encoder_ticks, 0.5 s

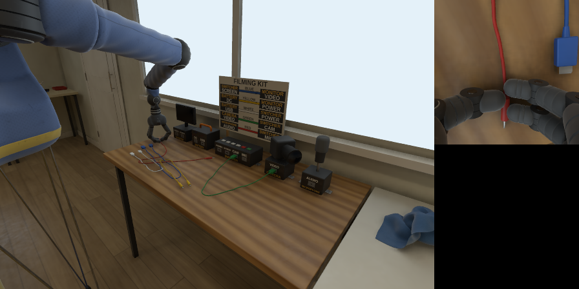R joints 81 6 -109 65 -69 -3 18, 857 61 5, 2 -2 -100, -68 74 -3, 0, tips 0 -13 159, 15 6 161, -15 11 160. Torso joints 822. Base. Camera -228 -840 540, 84 39 -38, 42 -91 -1
2965,2117,813,2792,1262,2018,2256,0,0,-13,159,15,6,161,-15,11,160,822,0,0,2048

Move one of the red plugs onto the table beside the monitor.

2965,2117,813,2792,1262,2018,2256,23,0,-24,159,15,23,160,-15,22,160,822,0,0,2048
